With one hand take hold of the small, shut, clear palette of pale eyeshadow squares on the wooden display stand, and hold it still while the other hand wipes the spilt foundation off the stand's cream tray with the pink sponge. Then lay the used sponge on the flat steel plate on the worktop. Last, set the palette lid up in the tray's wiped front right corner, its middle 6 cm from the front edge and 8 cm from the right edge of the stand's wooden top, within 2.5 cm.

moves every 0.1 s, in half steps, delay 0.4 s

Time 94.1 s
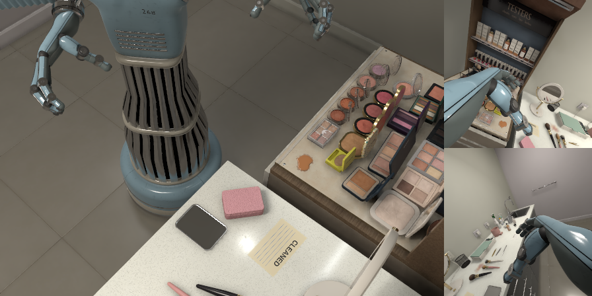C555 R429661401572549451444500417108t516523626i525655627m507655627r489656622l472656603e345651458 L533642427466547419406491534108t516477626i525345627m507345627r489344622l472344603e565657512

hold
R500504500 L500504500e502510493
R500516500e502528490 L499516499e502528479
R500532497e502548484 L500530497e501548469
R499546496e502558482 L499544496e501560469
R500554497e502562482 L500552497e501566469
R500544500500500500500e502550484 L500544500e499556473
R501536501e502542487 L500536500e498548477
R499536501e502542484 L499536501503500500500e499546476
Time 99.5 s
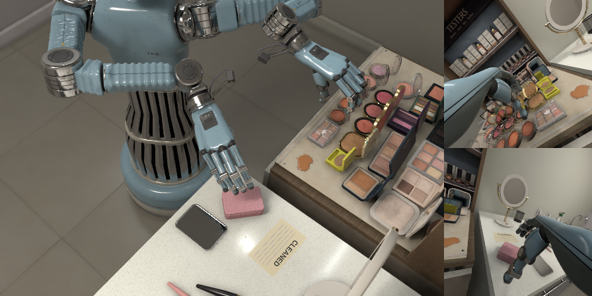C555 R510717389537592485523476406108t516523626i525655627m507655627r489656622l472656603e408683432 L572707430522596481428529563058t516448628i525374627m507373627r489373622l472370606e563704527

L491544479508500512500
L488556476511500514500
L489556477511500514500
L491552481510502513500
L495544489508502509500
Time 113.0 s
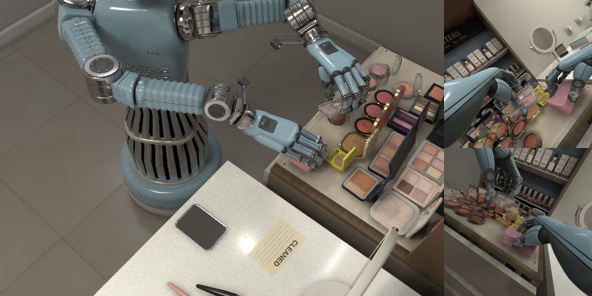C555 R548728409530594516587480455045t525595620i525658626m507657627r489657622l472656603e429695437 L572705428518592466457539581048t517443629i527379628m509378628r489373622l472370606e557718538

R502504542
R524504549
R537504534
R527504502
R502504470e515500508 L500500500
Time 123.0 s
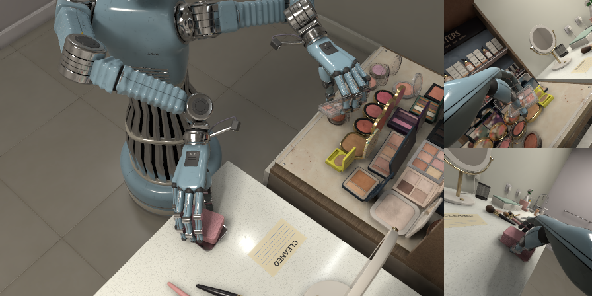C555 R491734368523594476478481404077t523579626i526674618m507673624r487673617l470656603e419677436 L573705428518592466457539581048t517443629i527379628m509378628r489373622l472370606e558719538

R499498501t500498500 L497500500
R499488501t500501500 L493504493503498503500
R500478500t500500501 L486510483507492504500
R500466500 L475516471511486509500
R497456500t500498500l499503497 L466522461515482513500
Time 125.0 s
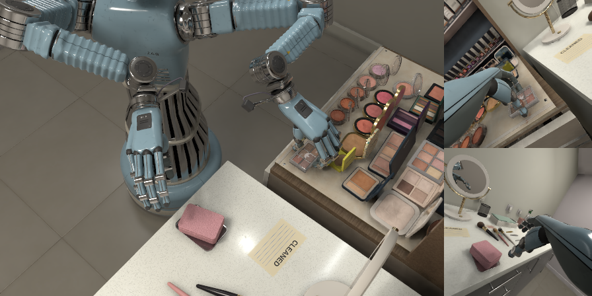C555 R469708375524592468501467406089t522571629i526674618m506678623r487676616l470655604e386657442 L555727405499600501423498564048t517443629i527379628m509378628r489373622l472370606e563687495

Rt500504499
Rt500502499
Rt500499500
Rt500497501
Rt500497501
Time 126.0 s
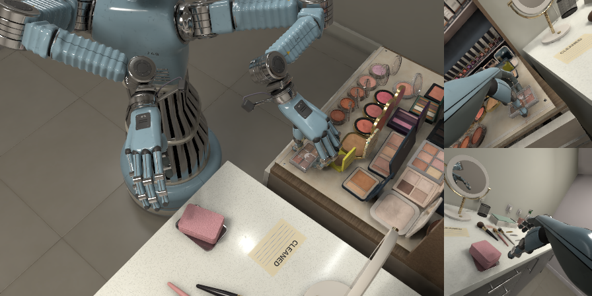C555 R469708375524592468501467406092t522568629i526674618m506678623r487676616l470655604e386657442 L555727405499600501423498564048t517443629i527379628m509378628r489373622l472370606e563687495

L501498501t500501500i500499500m500499500r500499500l500499500
Rt500502500 L501488501t500503500i500497500m500497500r500497500l500497500
Rt500504499 L500474503t500503500i500497500m500497500r500498500l500498500
L496454507495500494500r500501500l500501500
L495442513488500487500i499496500m499497500r500501500
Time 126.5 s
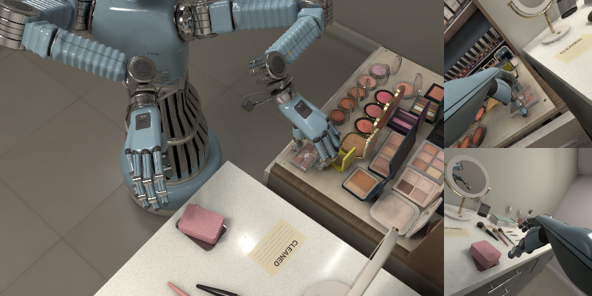C555 R469708375524592468501467406091t522568629i526674618m506678623r487676616l470655604e386657442 L555727405499600501423498564050t517444629i528378628m509377628r489373622l472370606e563687495

Rt500502499 L495440521484500480500t499502500i498497500m498498500l500501500e502502514
L494442525481500477500t499502500e502500520
Rt501503499 L492448527480500475500t499502499e502506517
R499500499t501503499 L492454524481500477500t500501499i499500500m499500500
L495462518485500481500
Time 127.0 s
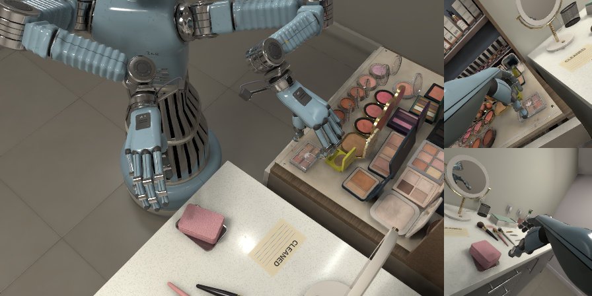C555 R469708375524592468501467406087t522572628i526674618m506678623r487676616l470655603e386657442 L555716406506600495423508564057t517447629i527373628m509373628r489372622l472370606e564688496

Rt500501500 L497476514490500487500
Rt500499500 L498488507
Rt500498501
Rt499497501 L499500499500500500500
Rt499497501 L497500500
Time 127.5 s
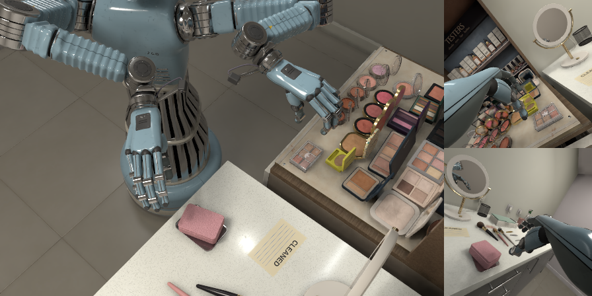C555 R469708375524592468501467406083t523576627i526674618m506678623r487676616l470655603e386657442 L554704412526594478428534560060t516449628i525373628m507373628r489372622l472370606e564689500

Rt500497501
Rt500497501
hold
Rt500499500
Rt500501500
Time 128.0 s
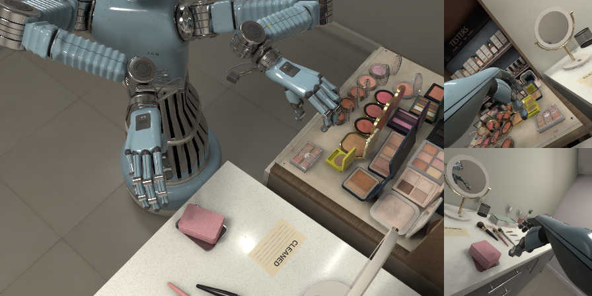C555 R469708375524592468501467406087t522572628i526674618m506678623r487676616l470655603e386657442 L554703412527593477428536560060t516449628i525373628m506373628r489372622l472370606e565689501

hold
Rt500501500
hold
hold
hold
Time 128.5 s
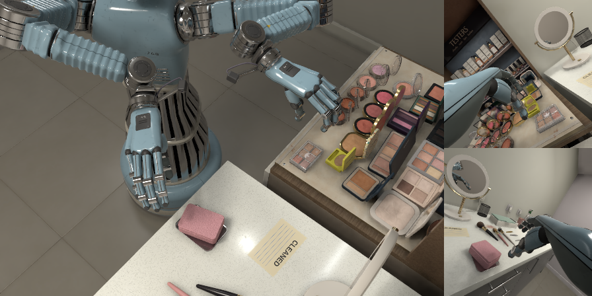C555 R469708375524592468501467406088t522571629i526674618m506678623r487676616l470656603e386657442 L554703412527593477428536560060t516449628i525373628m506373628r489372622l472370606e564689501

hold
hold
hold
hold
hold
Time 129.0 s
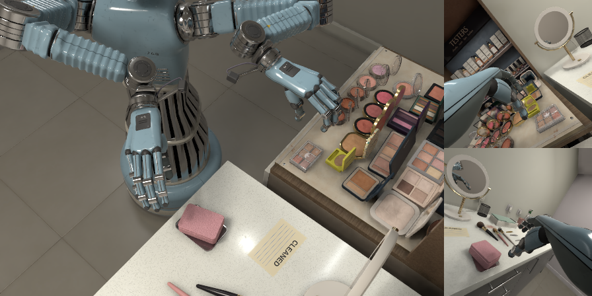C555 R469708375524592468501467406088t522571629i526674618m506678623r487676616l470656603e386657442 L554703412527593477428536560060t516449628i525373628m506373628r489372622l472370606e564689501

hold
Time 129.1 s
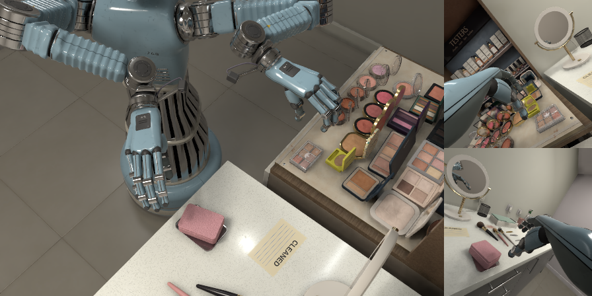C555 R469708375524592468501467406088t522571629i526674618m506678623r487676616l470656603e386657442 L554703412527593477428536560060t516449628i525373628m506373628r489372622l472370606e564689501

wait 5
Rt500499500
hold
Rt500499500l499503497
Rt500497501
hold
Rt500499500
Rt500503499
Rt500504499
Rt500502500
Rt500499500
hold
Rt500501500
Rt500504499
hold
Rt500502499
Rt501502499
hold
Rt500502499
Rt500502499
hold
Rt500502500
hold
Rt500501500
Rt500498501
Rt500496501
Rt499495501
Rt499495501
hold
Rt500497501
hold
Rt500498501
Rt500497501
Rt500498500
Rt500502499
Rt500504499
Rl499503497
hold
Rt500498500
Rt500495501
Rt499494501
Rt499494501
Rt500498500
Rt500499500
Rt500499500
Rt500497500
hold
hold
Rt500497500
hold
hold
Rt499498500
hold
hold
Rl499503497
Rt500501500
hold
hold
Rt500501500
Rl499503497
hold
hold
Rl499503497
hold
hold
Rl499503497
hold
hold
Rt500501500l499503497
hold
Rl499503497
Rt500501500l499503497
Rl499503497
Rl499503497
Rt500501500l499503497
hold
hold
Rt500501500
Rt500502500
hold
Rt501502500
hold
Rt500502500
Rt500501500
Rt500501500
Rt500502499
hold
Rt500501500
Rt500498500
hold
Rt500498500
Rt500498500
Rt500497501
hold
Rt500499500
Rt500502500
hold
Rt500502500
Rt500503499
Rt500503499
hold
Rt500499500
Rt500497501
Rt500497501
hold
Rt500501499
Rt500503499
hold
Rt500499500
Rt500497501
hold
hold
Rt500501500
Rt500503499
Rt500504499
hold
Rt500499500
hold
Rt500497500
hold
Rt500497500
Rt500497501
hold
hold
Rt500502500
Rt500504499
Rt500504499
hold
Rt500501500
Rt500499500
done
